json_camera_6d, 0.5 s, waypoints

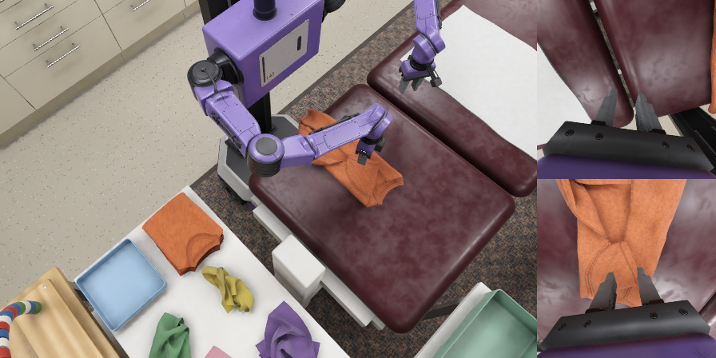R 316 -77 1313, 8 43 90, 45 -82 35, 38. L 476 -312 1361, 3 40 92, -97 21 -6, 35. Base. Camera 2024, -4 -40 -92
{"right": {"position": [0.316, -0.077, 1.313], "rotation": [-0.887, -0.382, 0.259, 0.454, -0.821, 0.346], "gripper": 0.038}, "left": {"position": [0.476, -0.312, 1.361], "rotation": [0.220, 0.892, -0.395, -0.975, 0.215, -0.058], "gripper": 0.035}, "base": [0.000, 0.000, 0.000]}

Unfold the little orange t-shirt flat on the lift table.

{"right": {"position": [0.349, -0.061, 1.344], "rotation": [-0.959, -0.243, 0.146, 0.281, -0.884, 0.374], "gripper": 0.038}, "left": {"position": [0.476, -0.312, 1.362], "rotation": [0.220, 0.892, -0.395, -0.975, 0.214, -0.059], "gripper": 0.035}, "base": [0.000, 0.000, 0.000]}
